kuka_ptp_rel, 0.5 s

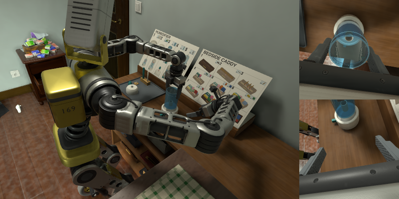R joints 85 46 -95 73 -44 71 95, 507 -165 147, -12 72 -69, 99 16 0, 110. L joints 90 12 -90 79 90 -90 75, 478 10 154, 0 0 -100, 15 -99 0, 75. Torso joints 386. Base. Camera -99 -660 759, 43 67 -60, 87 -50 6

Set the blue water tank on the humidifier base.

L: PTP_REL {A1 -1.64, A2 0.13, A3 -0.77, A4 0.24, A5 -1.35, A6 1.41, A7 0.13}
L: GRIP(68.3)
